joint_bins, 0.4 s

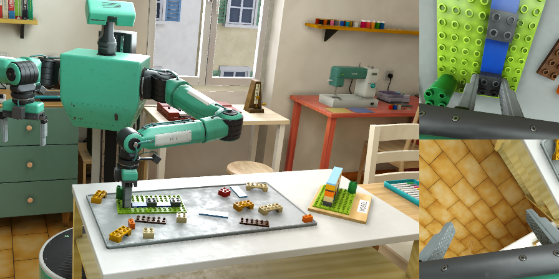R joints 102 25 -91 86 -80 94 -119, 632 -88 1000, 1 1 -100, 0 100 1, 110. L joints 79 47 -87 103 81 -86 -15, 581 233 812, 1 1 -100, 95 32 1, 31. Torso joints 540. Base. Camera 2074 569 1514, -95 -6 -29, -9 99 9

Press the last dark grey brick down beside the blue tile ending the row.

128 129 128 129 128 128 129 255 130 129 130 130 130 125 129 106 128 128 128 128
